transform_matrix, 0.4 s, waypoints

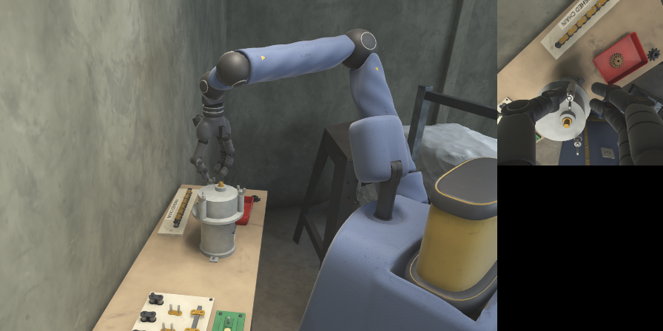R 553 114 221, 0 0 -100, 0 -100 0, 38, tips 0 -33 177, 15 28 178, -15 27 178. Base. Camera -308 811 695, 66 -65 -38, -69 -72 4
matrix: 1.000 -0.003 0.000 0.553 -0.003 -1.000 -0.005 0.114 0.000 0.005 -1.000 0.221; gripper: 0.038; thumb: 0.000 -0.033 0.177; index: 0.015 0.028 0.178; middle: -0.015 0.027 0.178
base: 0.000 0.000 0.000

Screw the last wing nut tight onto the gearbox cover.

matrix: 1.000 -0.006 0.000 0.549 -0.006 -1.000 -0.009 0.123 0.000 0.009 -1.000 0.229; gripper: 0.021; thumb: 0.000 -0.016 0.173; index: 0.015 0.027 0.178; middle: -0.015 0.028 0.178
base: 0.000 0.000 -0.001
